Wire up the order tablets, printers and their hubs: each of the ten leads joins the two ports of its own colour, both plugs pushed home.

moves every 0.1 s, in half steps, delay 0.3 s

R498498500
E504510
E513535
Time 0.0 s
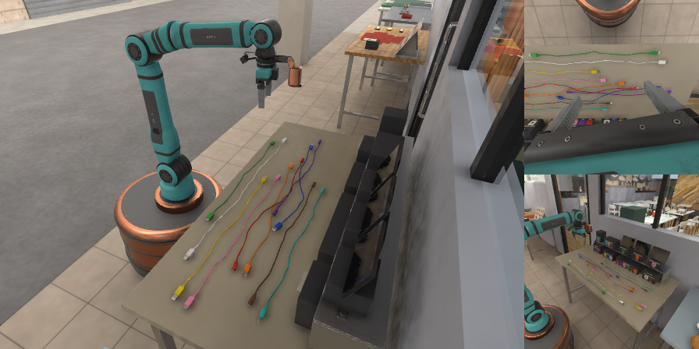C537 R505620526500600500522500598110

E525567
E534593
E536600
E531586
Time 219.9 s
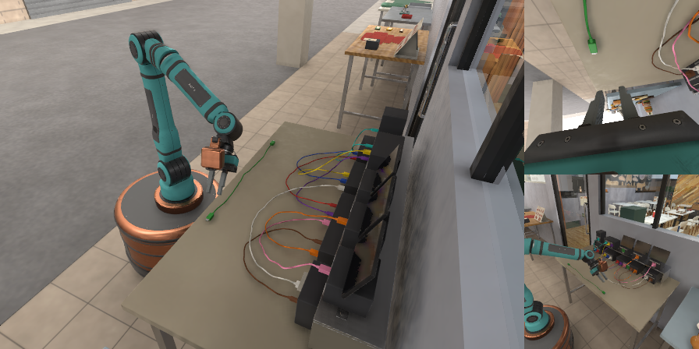C537 R462670450477568430595499469027

R496504506
hold
R499498503500500500500
hold
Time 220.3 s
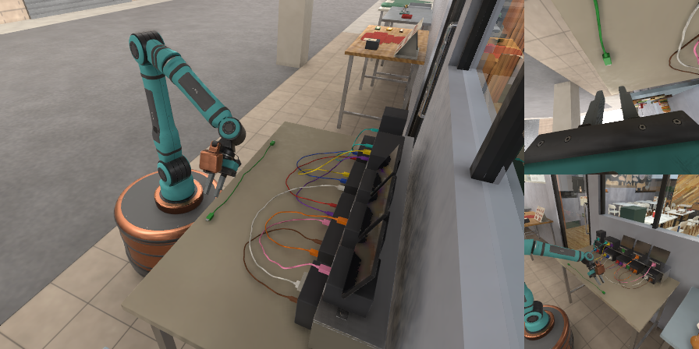C537 R459675453470568433591500460027

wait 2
R495518493
R493542484
R490574476500502500500
R489590474
R492584482
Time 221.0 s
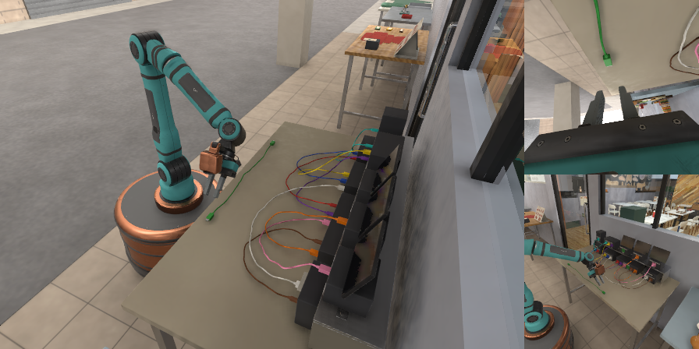C537 R459678452470568433591500460027

R494566492
R497534499
hold
R498500501
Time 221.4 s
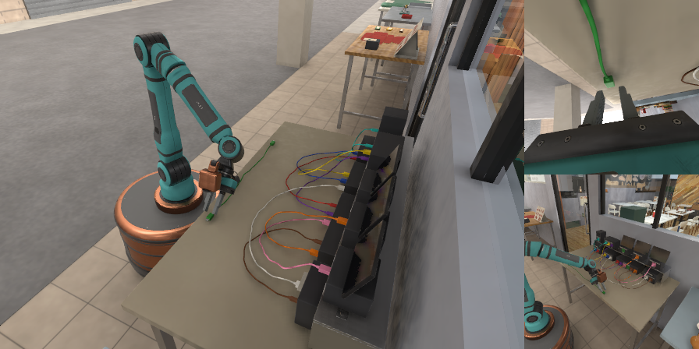C537 R458693448470568434591500459027

hold
hold
R499496503500500500473
hold
hold
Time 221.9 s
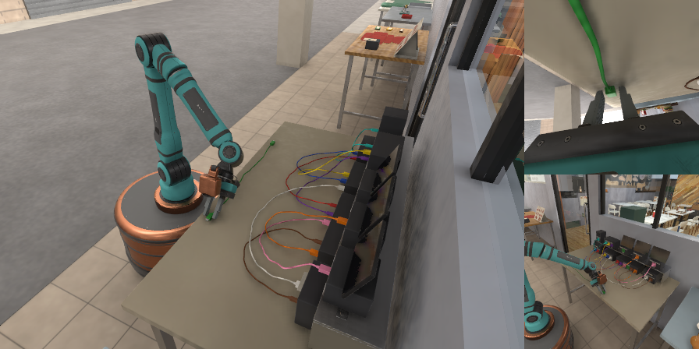C537 R457695448470568433591500459027

hold
R499486503500496500500
R499464503500490500500
R499430503500478500500
R501400502499468498500
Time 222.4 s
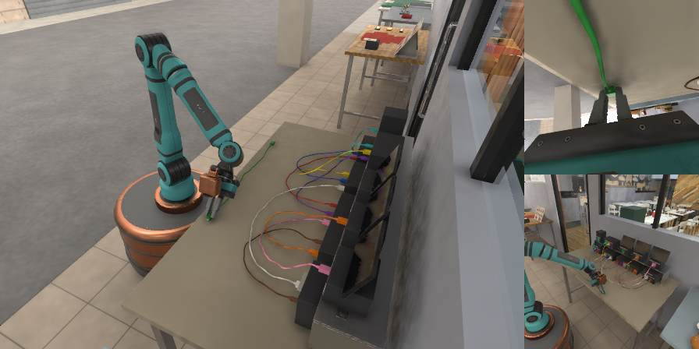C537 R457695448470568434591500459015

R508388499499460498500
R522392497497456499500
R544412493498452500500
R563436491498452500500
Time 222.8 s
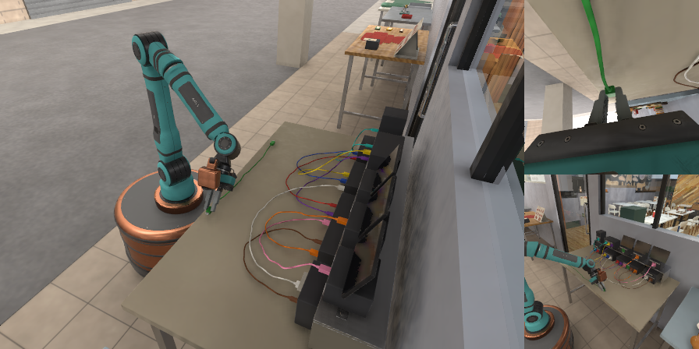C537 R458685448477569431595501469015

R579456486500452500500
R590468484500452498500
R595476484500452498500
R597480483500452498500
